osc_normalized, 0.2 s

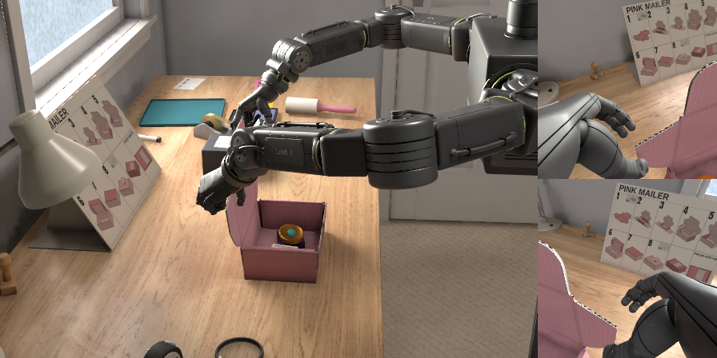R 579 -161 953, -12 51 -85, 99 0 -14, 49, tips 13 8 105, 20 70 105, 5 70 105, -8 34 55, -18 33 50. L 576 169 953, -11 -51 -85, -99 -2 14, 35, tips 13 -15 105, 20 -63 106, 5 -63 105, -8 -34 56, -18 -33 50. Base. Camera 306 1399 1590, 14 -89 -43, -99 -14 -2

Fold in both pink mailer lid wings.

[-0.002, 0.056, -0.090, 0.045, 0.000, -0.041, 0.26, 0.000, 0.038, 0.000, 0.000, -0.040, 0.000, 0.000, -0.032, 0.000, 0.000, 0.000, 0.000, 0.000, 0.000, 0.000, 0.001, -0.055, -0.095, -0.039, 0.004, 0.032, 0.37, 0.003, -0.033, -0.015, -0.003, 0.004, -0.009, 0.000, 0.003, -0.012, 0.000, -0.004, -0.006, -0.003, 0.002, -0.006, 0.000, 0.000, 0.000]
